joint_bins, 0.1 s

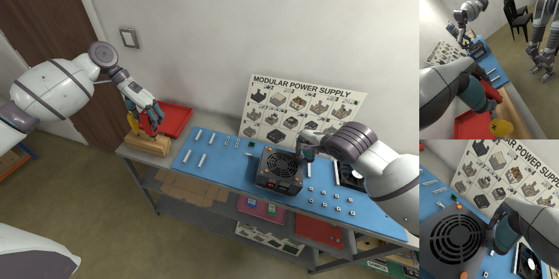R joints 48 53 -47 120 34 -75 49, 627 -212 951, 0 1 -100, 100 9 0, 0, tips 24 45 134, 27 70 136, 9 54 93. L joints 51 61 -31 97 104 -90 -70, 587 382 1035, 0 0 -100, 10 100 0, 40, tips 21 -26 153, 30 -87 154, 6 -86 155. Torso joints 541. Base. Head 14 48. Camera 140 19 1517, 64 16 -75, 25 -97 0

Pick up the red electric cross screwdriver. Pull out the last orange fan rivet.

128 128 128 128 128 128 128 0 129 128 126 129 127 127 128 128 127 128 128 128 128 128 128 128 83 128 128 128 128 128 128 128 129 128 128 128 128 128 128 128
